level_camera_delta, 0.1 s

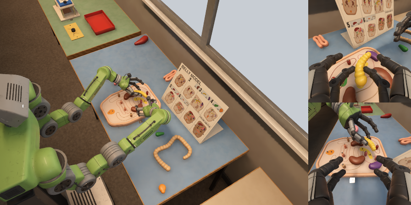R -62 1177 874, -40 59 71, 87 0 49, 79, tips 18 -47 146, 18 48 147, -18 45 147, -18 -45 147. L -98 1201 1023, 82 57 -7, -9 1 -100, 82, tips 18 49 147, 18 -49 147, -18 -18 148, -18 17 148. Base. Camera 1316, 0 79 61, 100 0 0

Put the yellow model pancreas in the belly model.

R499499499500500500499i500499500m500500500r500500500 L499520500500500500501t500500500i500500500m500517494r500484494
